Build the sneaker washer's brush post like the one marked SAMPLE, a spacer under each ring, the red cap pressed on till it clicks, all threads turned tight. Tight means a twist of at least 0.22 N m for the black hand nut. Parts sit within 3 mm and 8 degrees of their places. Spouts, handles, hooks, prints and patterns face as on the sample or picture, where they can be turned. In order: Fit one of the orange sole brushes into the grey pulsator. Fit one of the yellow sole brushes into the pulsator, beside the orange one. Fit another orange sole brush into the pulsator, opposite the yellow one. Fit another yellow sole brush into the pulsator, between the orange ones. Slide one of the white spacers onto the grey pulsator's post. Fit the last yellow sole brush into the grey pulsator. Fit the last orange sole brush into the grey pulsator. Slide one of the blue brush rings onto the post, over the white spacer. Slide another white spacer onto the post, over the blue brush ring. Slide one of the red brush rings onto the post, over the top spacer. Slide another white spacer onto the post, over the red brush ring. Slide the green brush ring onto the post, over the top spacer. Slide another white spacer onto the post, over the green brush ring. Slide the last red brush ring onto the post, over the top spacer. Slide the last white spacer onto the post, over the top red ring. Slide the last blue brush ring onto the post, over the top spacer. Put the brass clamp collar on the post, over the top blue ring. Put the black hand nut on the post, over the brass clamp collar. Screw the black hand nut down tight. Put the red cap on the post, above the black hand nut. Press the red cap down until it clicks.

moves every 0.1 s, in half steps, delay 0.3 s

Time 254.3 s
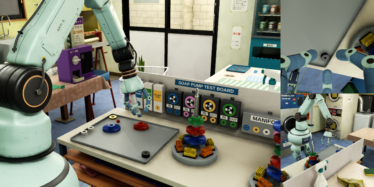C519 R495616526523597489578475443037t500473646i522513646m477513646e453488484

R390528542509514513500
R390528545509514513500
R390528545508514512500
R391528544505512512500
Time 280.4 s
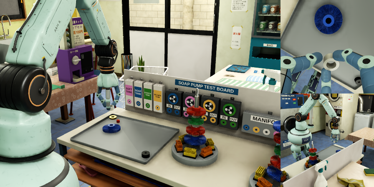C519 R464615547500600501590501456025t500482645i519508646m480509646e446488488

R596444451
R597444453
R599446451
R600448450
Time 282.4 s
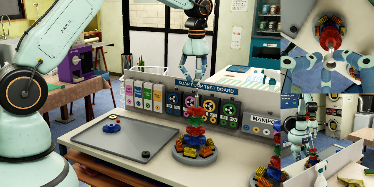C519 R549575503500600500590500456025t500482645i519508646m480509646e475487463

R500540500
R501534499499500499500
R500526500
R500518500
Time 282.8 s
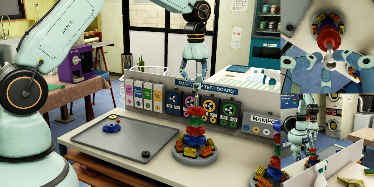C519 R549580503502600496590496456025t500482645i519508646m480509646e476489465

R500514500
R500514500
R499520499499500499500
R497526500495500491500
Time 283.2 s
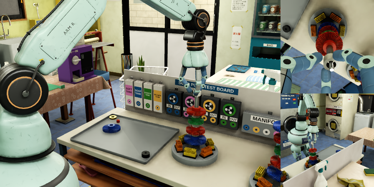C519 R549586503503600496590495456025t500482645i519508646m480509646e477491466

R497532503491500481500
R496532501489500475500
R496530501489498475500
R497522503490498480500
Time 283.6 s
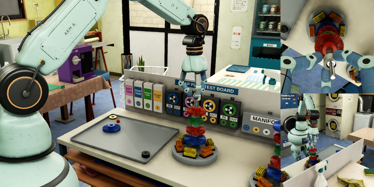C519 R549591503506600494589492456025t500482645i519508646m480509646e477491467

R499514501494500487500
Rt500497501i497501500m503501499
R497502500499500499500t500491501i504505500m497504500
Rt500488501i507507500m494506500
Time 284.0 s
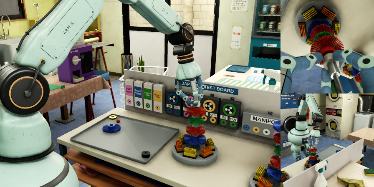C519 R549596503521597487587475458025t500482645i519508646m480509646e473490470

Rt500490501i508506500m493506500
hold
Ri502502500m498502500
hold
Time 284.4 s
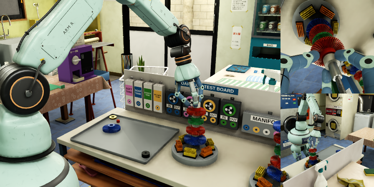C519 R549598503525596485586471458035t500474646i522512646m477512646e473490470

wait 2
R499500501
hold
R497500500
hold
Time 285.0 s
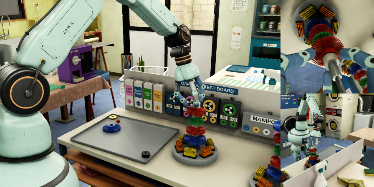C519 R549597503525596485586471458047t500469647i527516646m473516646e473490470

hold
hold
R499480501
R491464505i501500500
R475472514t500504499i496497499m504497499
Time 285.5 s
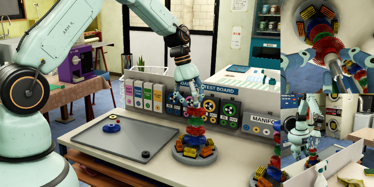C519 R548597503525596485586471458047t500469647i527516646m473516646e473490470

R456492526t500502500i498499500m502498500
R439510536500500503500t500505499i495497499m505497499
R425522546501500504500t500499501i501501501m499501501
R416532554504500507500t500499501i501500501m499501501
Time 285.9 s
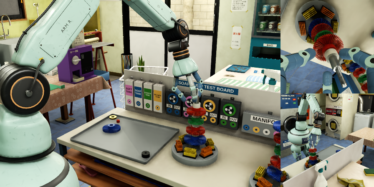C519 R546592505525596485586471458045t500470646i526515646m474516646e470487470

R411538559505500509500
R408544562505500509500
R408546562507500510500
R409546563507500510500
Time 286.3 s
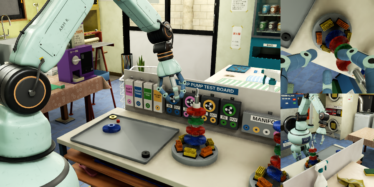C519 R530597515522596486587474458041t500471647i525514646m475514646e464486474

R410546562507500510500
R412548561507498510500
R410548562508498512500
R410548562508500512500
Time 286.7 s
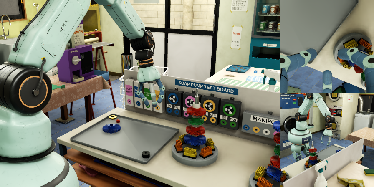C519 R510607529516598490588481457042t500471647i525514647m475515647e459489481

R410548562507500510500
R410548562507500510500
R413548562507500510500
R419554557505500509500
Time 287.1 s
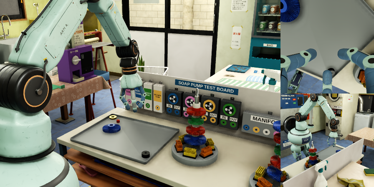C519 R489617543509599495590490457042t500471647i525514647m475515647e455494490

R430556547
R455550530503500503500
R484540512503500503500
R497524503
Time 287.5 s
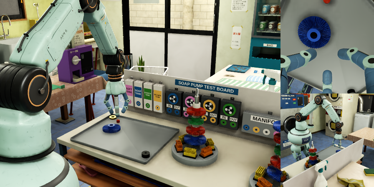C519 R470629557502600498590497457042t500471647i525514647m475515647e449503500

hold
hold
hold
R501520499
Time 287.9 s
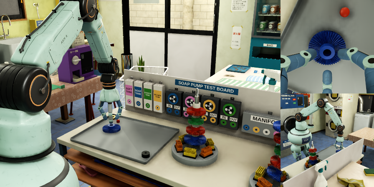C519 R464637561500600499590499457042t500471647i525514647m475515647e447510505

R501538499501500501500
R500536500
R500526500
R500514500
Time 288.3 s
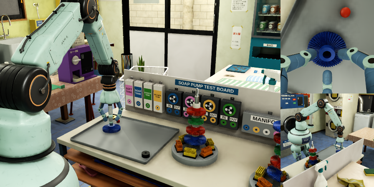C519 R464641561500600499590500457042t500471647i525514647m475515647e448511506

hold
hold
Rt500507499i495497500m505497500
Rt500503499i498499499m502499499
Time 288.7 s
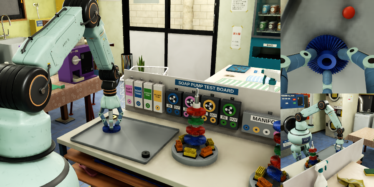C519 R464645561500600500590500457042t500471647i525514647m475515647e448515508

Rt500506498i494497498m506496498
Rt500505500i496498500m504497500
Rt500504501m503498501
Rt500499500i501500500m500500501
R500502500t500502498i496497497m505497497
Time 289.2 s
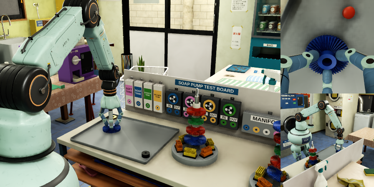C519 R464645561500600500590500457032t500476646i521512645m479512646e448515508

Rt500505497i493496496m508496495
R500498500t500505498m507496497
R500484500i494497498
R500466500m505497498
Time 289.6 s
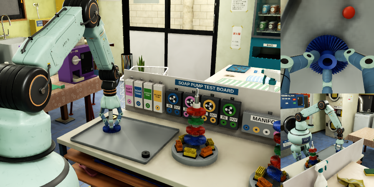C519 R464645561500600500590500457030t500477646i520511645m480511646e448515508

R501444499
R509426495
R531416478
R554410465
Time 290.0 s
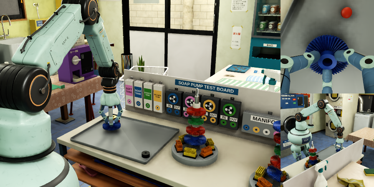C519 R464640561500600500590500457029t500478646i520511645m481511646e448512506

R570416453
R578424449
R581428446
R581428446
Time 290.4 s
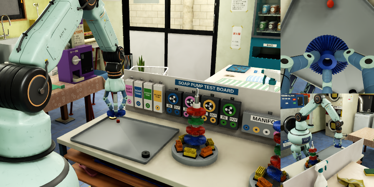C519 R473621555500600501590501457029t500478646i520511645m481511646e449499497

R581428446
R582428448
R584428446
R582430445
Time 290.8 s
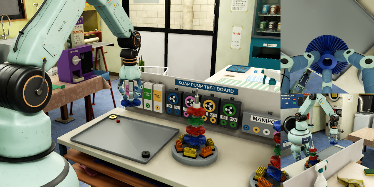C519 R490605543499600501590501457029t500478646i520511645m481511646e454489485

R585432445
R586436444
R588442442
R589446441
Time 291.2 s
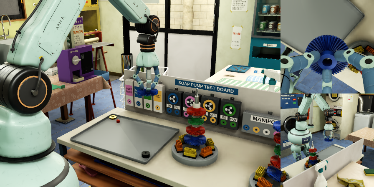C519 R509589530500600500590501457029t500478646i520511645m481511646e458483475

R595454438499502499500
R595466438
R592480441
R584490446
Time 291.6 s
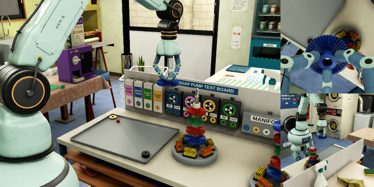C519 R529576517500600500590501456029t500478646i520511645m481511646e463482467

R563500459
R540506475
R519506488
hold
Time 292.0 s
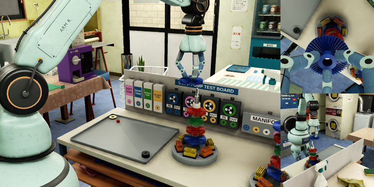C519 R548572504500600500590500456029t500478646i520511645m481511646e473486464

hold
hold
R499512501
R497528500
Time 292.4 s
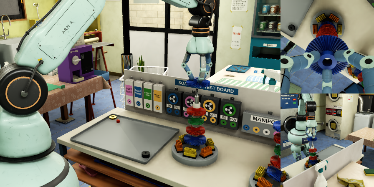C519 R552573502500600500590500456029t500478646i520511645m481511646e476489463

R497538500
R500540500
R500534500
R500522500
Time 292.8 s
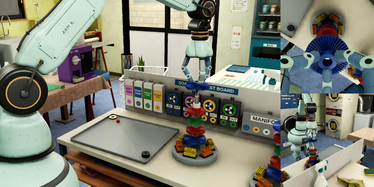C519 R551577502500600500590500456029t500478646i520511645m481511646e477489463

R500514500
R500514500
R500520500i494498498m506497497
R500524500
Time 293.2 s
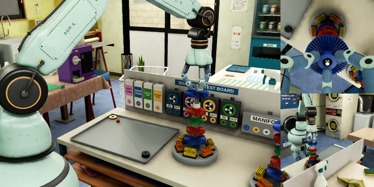C519 R551584502500600500590500456029t500478646i520511645m481511646e478491464

R500526500
R500524500t500503499i496498499m504498498
R500514500t500501500i499499500m502499500
Rt500499500i501500500m499500500
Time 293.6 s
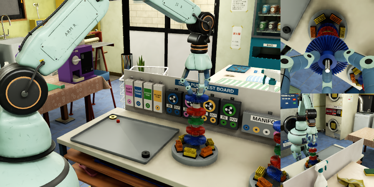C519 R551588502500600500590500456029t500478646i520511645m481511645e479492465

Rt500497500i503501500m497501500
R500500500t500495500i504502500m496502500
Rm497502500
Rt500497500i502502500m497502500
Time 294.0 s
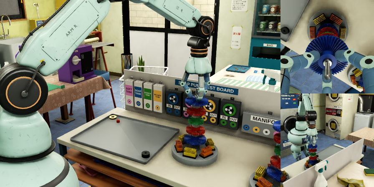C519 R551591502500600500590500456031t500477646i521512646m480512646e480493465

Rt500498500i502501500
R500498500i502501501m498501501
R500488500t500498501m499501501
R500476500
R500472500
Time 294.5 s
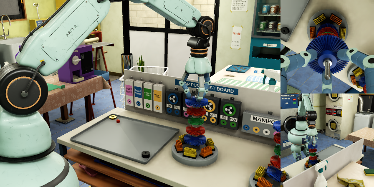C519 R551591502500600500590500456041t500472646i525514646m475514646e480493465

R500476500
R500486500
hold
hold
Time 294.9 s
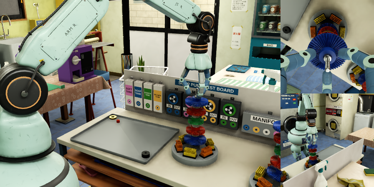C519 R551587502500600500590500456044t500470647i526515647m474515647e479492464

hold
Rt500498501i502502501m498502501
Rt500485504i513508504m487508504
Rt500469504i529517504m471517504
Rt500461500i538522499m462522499
Rt500467496i532518495m468518495
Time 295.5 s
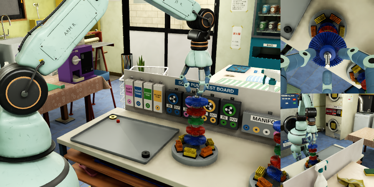C519 R551585502500600500590500456045t500469647i527515647m474515647e478491464

Rt500479495m481511495
Rt500488497
Ri503502499
Rm499500500
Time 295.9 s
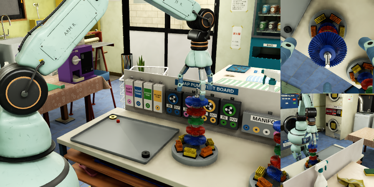C519 R551585502500600500590500456129t500429649i563536649m437537649e478491464

Rt500501500
R491494505
R478484514
R455490530t500512500i489494500m511494500
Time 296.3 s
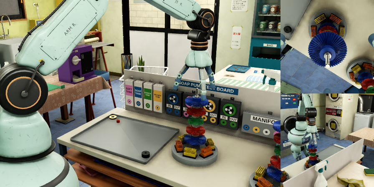C519 R551585502500600500590500456142t500417646i571541646m429541646e478491464

R428512551t500512500
R412528566t500511500i490494500m509495500
R407538573t500507500i491494500m509495500
R410542573t500506500i490494500m509495500
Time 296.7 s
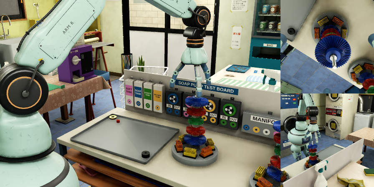C519 R546583505500600500590500456142t500421647i568540647m432539647e475489465

R411546572t500505500i496498500m508495500
R410550573t500505500i496498500m503498500
R413548573t500501500i498499500
R414548572i492495500m506497500
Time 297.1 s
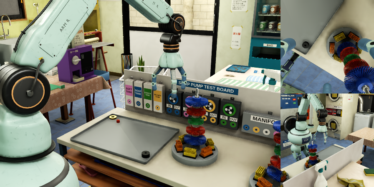C519 R529589519501600499590499456115t500434647i556532647m443533647e467487472

R413550573t500502500i499499500m501499500
R413550573i498499500m502499500
R414550572t500509500i492496500m508495500
R414550572t500502500i498499500m502499500
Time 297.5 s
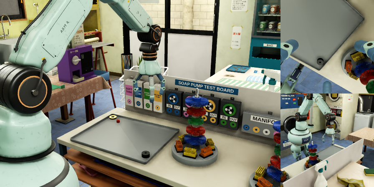C519 R507602538500600499590499456103t500438647i550529647m449529647e461490481

R415550573503498500500i503502500m497502500
R414550575
R413548573
R413550573
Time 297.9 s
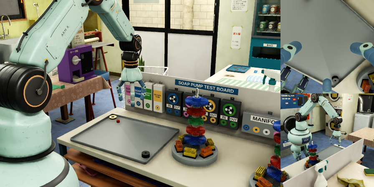C519 R487613554500600499590499456090t500444647i544526647m455526647e455497493

R414550572
R417554569
R424556565
R444554548
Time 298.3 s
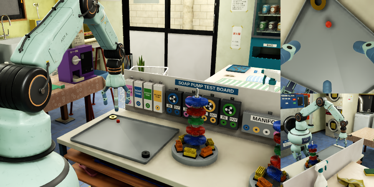C519 R468624571500600500590500456100t500442647i549529647m450529647e447508504

R472548525
R491532508
hold
hold
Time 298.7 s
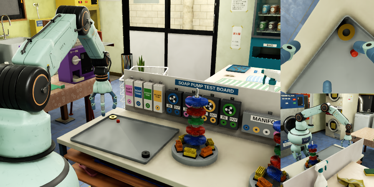C519 R452636584500600500590500456100t500442647i550529647m450529647e439523514

R503500500
hold
R500508500
R500522500
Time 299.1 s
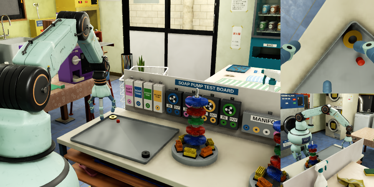C519 R451640585500600500590500457100t500442647i550529647m450529647e439526515

R501530501
R501528501
R500520500
R499514499
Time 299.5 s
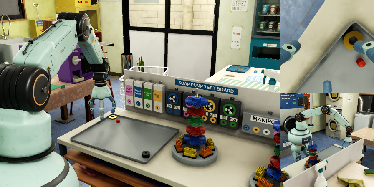C519 R451642585500600501590500457100t500442647i550529647m450529647e439528516

R499508496
R498504491
R498500483
R497500473
